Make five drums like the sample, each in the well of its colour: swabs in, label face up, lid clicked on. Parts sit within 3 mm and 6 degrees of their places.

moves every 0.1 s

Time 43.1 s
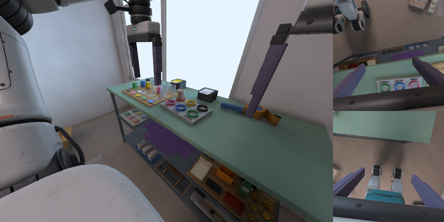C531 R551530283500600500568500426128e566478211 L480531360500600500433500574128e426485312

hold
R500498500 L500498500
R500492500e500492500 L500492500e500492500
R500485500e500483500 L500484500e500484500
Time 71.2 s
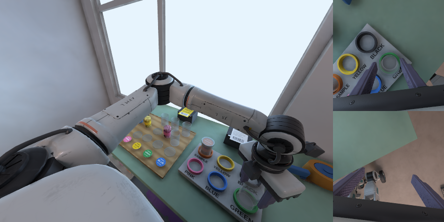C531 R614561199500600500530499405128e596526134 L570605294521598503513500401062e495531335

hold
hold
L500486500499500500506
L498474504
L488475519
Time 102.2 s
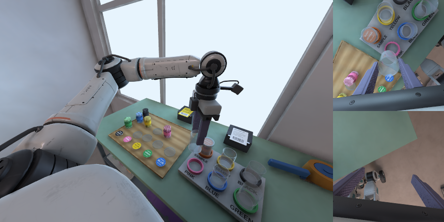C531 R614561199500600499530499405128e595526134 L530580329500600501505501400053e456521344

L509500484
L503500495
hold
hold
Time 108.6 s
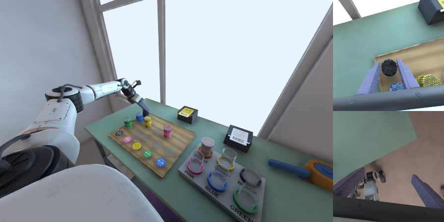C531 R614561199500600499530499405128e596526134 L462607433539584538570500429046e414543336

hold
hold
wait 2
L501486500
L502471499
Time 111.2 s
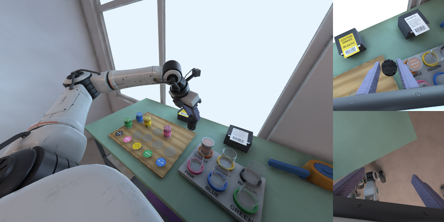C531 R614561199500600499530499405128e596526134 L536577363545584531557500418045e430532342

L539500463
L539500463500502500500
L539500463500503500500
L540499463500503499500
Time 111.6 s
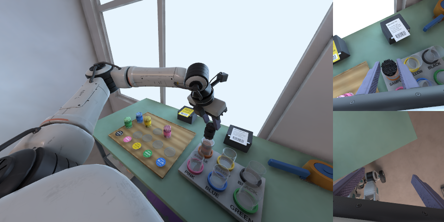C531 R614561199500600499530499405128e596526134 L553577346545584530554500416045e447526345

L540499463500503499500e545488498
L539500463500503500500
L539500463
L539500463499502499500
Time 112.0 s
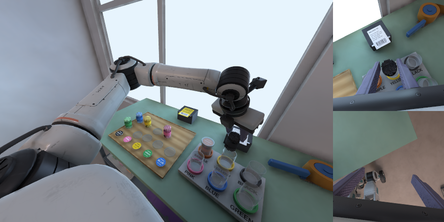C531 R614561199500600499530499405128e596526134 L570577330546584528551500414045e468522343

L539500463499503499500
L538499464500503500500e544493483
L532499470e536492483
L524499477500502499500
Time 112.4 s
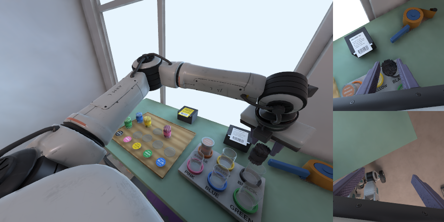C531 R614561199500600499530499405128e595526134 L585577316547584526549500413045e487519336

L512500488
hold
hold
hold
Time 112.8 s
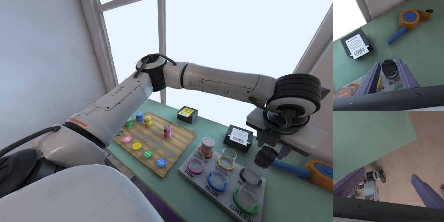C531 R614561199500600499530499405128e596526134 L587577314548584526548500412045e490519334

L502508501
L503517502
L502524502
L500526501
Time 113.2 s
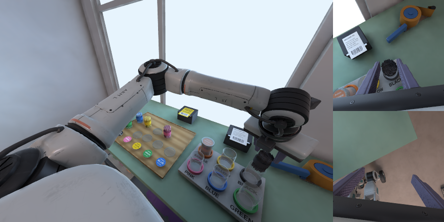C531 R614561199500600499530499405128e596526134 L588585314548584526548500412045e491522335

L500528500
L500530500
L500527500
L500521500501500500509
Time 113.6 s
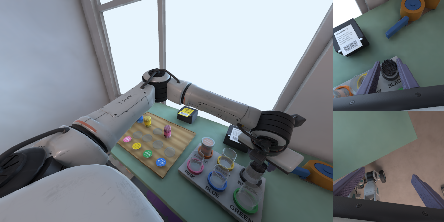C531 R614561199500600499530499405128e596526134 L588597314548584526548500412045e492529336

L499511500
L500504500500500500500
hold
hold
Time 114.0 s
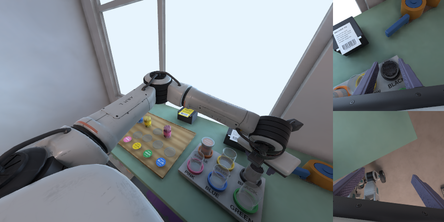C531 R614561199500600499530499405128e596526134 L588599314548584526548500412054e493530336

hold
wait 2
L491492507499500500507
L481485514499499501500
L469487523499498502500e469489512
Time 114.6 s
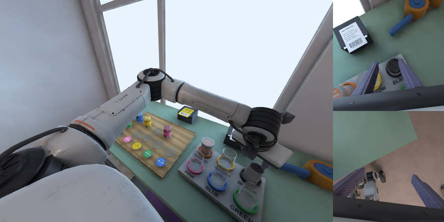C531 R614561199500600500530499405128e596526134 L583595319547584526548500412061e488529338

L460493530499497503500
L456497534498497503500
L455499534498498504500
L455500534498498504500
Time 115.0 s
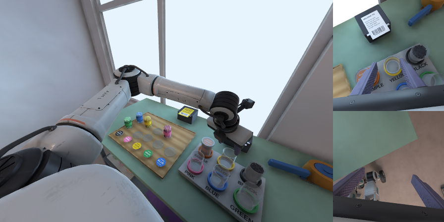C531 R614561199500600500530500405128e596526134 L563593333542587525552500414061e468528344

L455500534498497504500e453501505
L455501534498497503500
L455501534498497503500
L455501534498497504500
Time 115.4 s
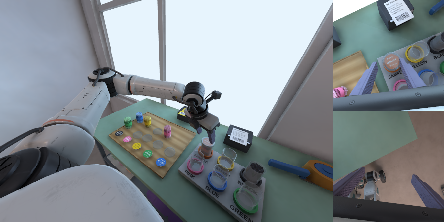C531 R614561199500600500530500405128e596526134 L543594348537590524555499417061e447530346

L456500534498497504500
L456500535498497503500
L455500535498497503500
L455501534498497503500e467506489
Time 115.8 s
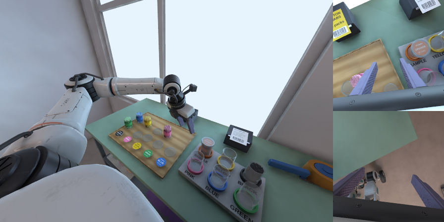C531 R614561199500600500530500405128e596526134 L524594364533592522559499419061e429534342

L455501534499497504500e472504489
L455500534499497504500
L455501534498497503500
L455501534498497503500
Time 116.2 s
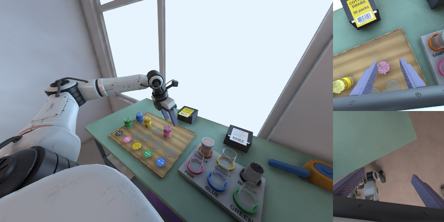C531 R614561199500600500530500405128e596526134 L504594379528594521562499422061e417537337

L455500534498497503500
L455500534498497503500
L455501534498498503500
L455501534498498503500
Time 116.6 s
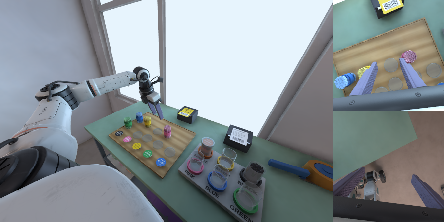C531 R614561199500600500530500405128e596526134 L485594394523595518565499424061e412540334

L455501533498497503500
L455501533499497503500
L455501534499497503500
L455503534498497503500
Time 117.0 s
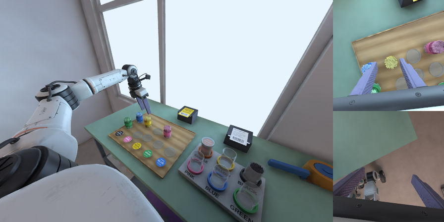C531 R614561199500600500530500405128e596526134 L465595409519597516568499426061e412540334

L457506532498497503500
L466510526499498503500e514494507
L477513518499498503500
L489508510
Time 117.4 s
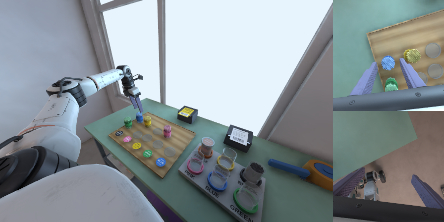C531 R614561199500600500530499405128e596526134 L451599418515598514570499429061e418538337

hold
hold
L500500500
L500502500
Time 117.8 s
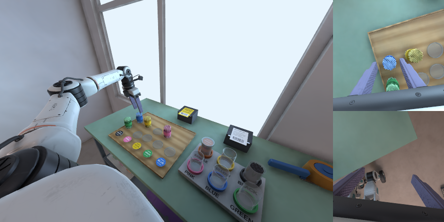C531 R614561199500600500530499405128e596526134 L451600419515598514570500429061e418538338

L501509500501500500500
L502516499
L502518499
L501516500
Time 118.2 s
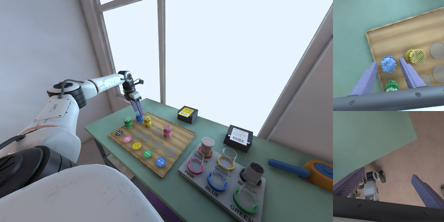C531 R614561199500600499530499405128e596526134 L452606418515598515570500429061e417539337

L500509500
hold
L500500500
hold
L500500500500500500481
L500500500
hold
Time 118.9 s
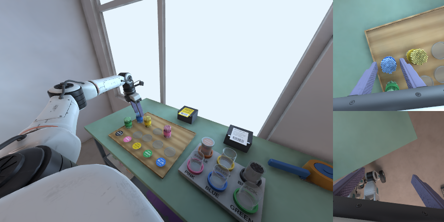C531 R614561199500600499530499405128e596526134 L452608418515598515570500429061e417540337

hold
hold
hold
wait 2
L500487500
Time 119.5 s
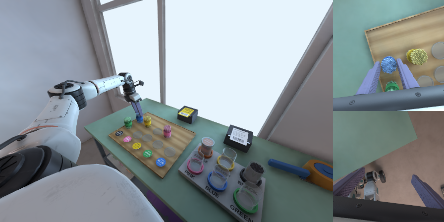C531 R614561199500600499530499405128e596526134 L452608418515598515570500429045e417540337

L501472499
L505460495500501500500
L511454489
L518456481499502501500
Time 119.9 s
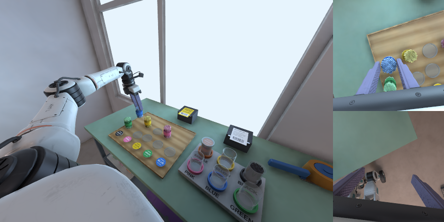C531 R614561199500600499530499405128e596526134 L454592416515598515569500428045e416537337

L524463474499503501500
L530474468500503500500
L533484464500503499500
L535492462499503499500
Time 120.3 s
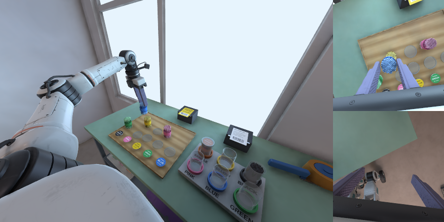C531 R614561199500600499530499405128e596526134 L466579403515598515566501425045e413537335

L537497461498502500500
L537500461499502500500
L537500461499503500500e502495500
L537500461499503499500
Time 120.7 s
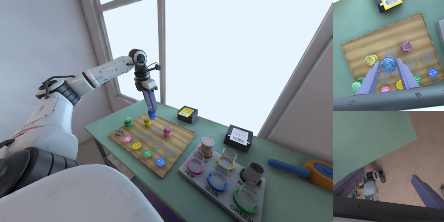C531 R614561199500600499530499405128e596526134 L482578386515598514564501423045e413536335

L538500461499503499500
L537502461499503500500
L536501461499503500500
L536500461499503499500
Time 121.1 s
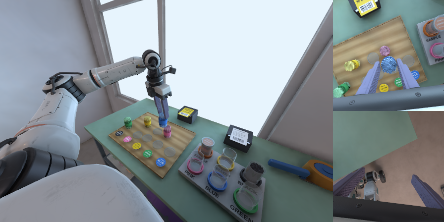C531 R614561199500600499530499405128e596526134 L498579369516598513561501420045e419533338

L537500461499503499500
L537500461500503500500e523485508
L537500461500503500500
L536499461
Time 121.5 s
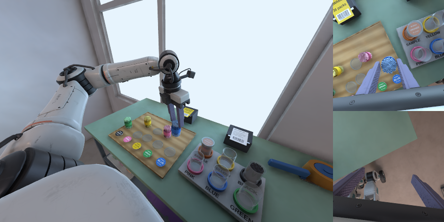C531 R614561199500600499530499405128e596526134 L514579351516598513557501418045e429527341

L536500461499503499500
L537500462499503499500
L536500461500503500500
L537500461500503500500e542483500
